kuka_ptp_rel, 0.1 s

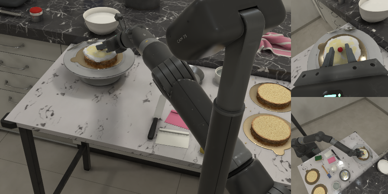R joints -58 59 -36 56 -87 -39 -78, 684 680 146, 34 79 -51, 92 -39 -1, 36. Camera -585 163 944, 76 20 -62, 27 -96 3

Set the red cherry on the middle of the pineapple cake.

PTP_REL {A1 -0.45, A2 -1.95, A3 -0.28, A4 2.06, A5 -0.44, A6 -0.47, A7 -0.37}
GRIP(70.1)
